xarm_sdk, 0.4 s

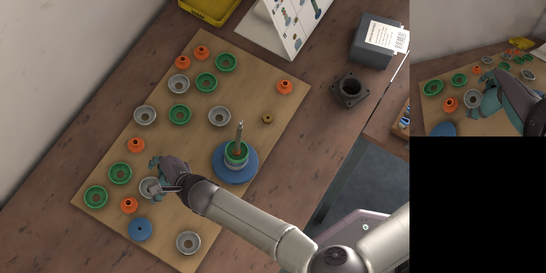R 731 14 70, 47 15 -87, 31 -95 0, 50, tips 15 2 125, 15 92 125, 7 43 74, -10 40 66, -21 39 59. Camera 515 514 1500, 7 -41 -91, -98 -20 1
arm.set_servo_cartesian([730.9, 13.8, 69.5, 179.8, -29.7, 18.1])
arm.set_gripper_position(447)
arm.move_thumb(14.7, 1.8, 124.9)
arm.move_index(14.9, 91.5, 125.5)
arm.move_middle(6.6, 43.1, 73.6)
arm.move_ring(-9.7, 39.9, 65.8)
arm.move_little(-21.1, 39.4, 59.2)

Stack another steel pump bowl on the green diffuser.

arm.set_servo_cartesian([736.5, 13.4, 56.4, 180.2, -29.9, 18.3])
arm.set_gripper_position(446)
arm.move_thumb(14.8, 2.1, 125.0)
arm.move_index(14.9, 91.7, 125.3)
arm.move_middle(6.6, 43.2, 73.1)
arm.move_ring(-9.7, 39.8, 65.9)
arm.move_little(-20.8, 39.3, 58.9)
